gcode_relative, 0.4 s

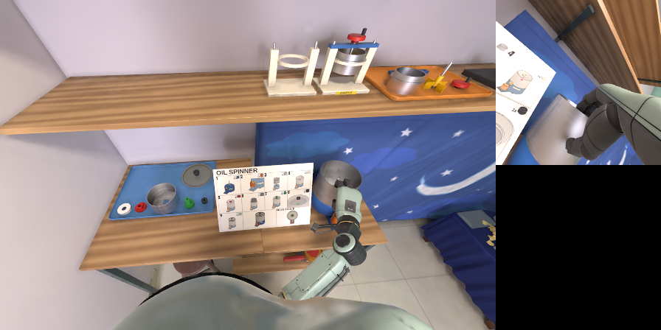R 282 -571 992, 44 -55 -71, 44 -55 71, 45, tips 20 24 149, 30 88 150, 8 88 150, -14 48 80. Base. Head -30 47. Camera 99 -40 1628, 59 -34 -73, -50 -86 0

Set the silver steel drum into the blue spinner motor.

G91 G1 X-16.0 Y-17.4 Z0.2 A0.0 B-0.1 C15.4 S45.6
